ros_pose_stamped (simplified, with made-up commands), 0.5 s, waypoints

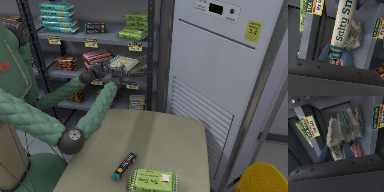R 684 365 252, 17 99 -2, 0 -2 -100, 37. L 575 413 250, 53 85 -2, 0 -2 -100, 37. Camera 896 -995 1010, -4 81 -58, 100 5 0
right_pose: {position: {x: 0.6842, y: 0.3650, z: 0.2519}, orientation: {x: -0.711, y: 0.058, z: -0.060, w: 0.699}}
right_gripper: {position: 0.0373}
left_pose: {position: {x: 0.5745, y: 0.4129, z: 0.2504}, orientation: {x: -0.687, y: 0.191, z: -0.196, w: 0.673}}
left_gripper: {position: 0.0372}

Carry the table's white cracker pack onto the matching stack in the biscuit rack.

right_pose: {position: {x: 0.7036, y: 0.4474, z: 0.2505}, orientation: {x: -0.706, y: 0.064, z: -0.063, w: 0.702}}
right_gripper: {position: 0.0345}
left_pose: {position: {x: 0.5917, y: 0.4949, z: 0.2470}, orientation: {x: -0.684, y: 0.192, z: -0.193, w: 0.677}}
left_gripper: {position: 0.0344}
